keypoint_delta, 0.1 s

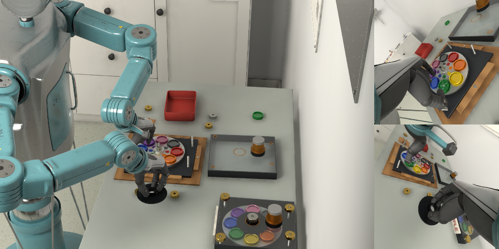R -102 1057 1237, 0 100 0, 67 0 74, 22, tips 15 29 124, 24 65 125, 6 66 125. L -135 1094 1455, 0 100 0, -41 0 -91, 28, tips 16 -17 107, 16 -76 108, 6 -44 74. Base. Camera 1150, 0 57 82, 100 1 0

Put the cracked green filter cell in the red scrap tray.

R500500500510500511490500489t501504499i500497499m500498500 L499506500502500504498500496t500500500i500500500m500500500 B500500500
